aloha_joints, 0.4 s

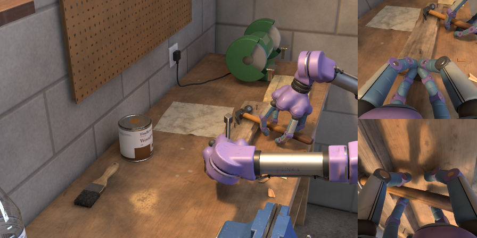R joints 3 31 120 68 -127 -41, 526 -396 31, 32 -13 -94, -12 98 -17, 46, tips 0 -32 179, 34 0 179, 0 34 179, -32 0 179. L joints 59 -17 23 82 -94 71, 711 -191 67, -10 -88 -47, -74 -26 63, 5, tips 0 14 178, 11 1 178, 0 -11 178, -11 2 178. Camera 847 1001 802, 0 -89 -45, -100 1 -2
[1.021, -0.290, 0.395, 1.433, -1.633, 1.235, 0.03, 0.000, 0.014, 0.178, 0.011, 0.001, 0.178, 0.000, -0.011, 0.178, -0.011, 0.002, 0.178, 0.047, 0.533, 2.094, 1.184, -2.225, -0.709, 0.24, 0.000, -0.032, 0.179, 0.034, 0.000, 0.179, 0.000, 0.034, 0.179, -0.032, 0.000, 0.179]

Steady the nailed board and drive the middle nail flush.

[1.019, -0.291, 0.393, 1.434, -1.627, 1.227, 0.00, 0.000, 0.012, 0.177, 0.008, 0.000, 0.176, 0.000, -0.008, 0.176, -0.009, -0.001, 0.176, 0.045, 0.531, 2.093, 1.178, -2.221, -0.714, 0.16, 0.000, -0.023, 0.179, 0.028, 0.000, 0.179, 0.000, 0.026, 0.179, -0.024, 0.000, 0.179]
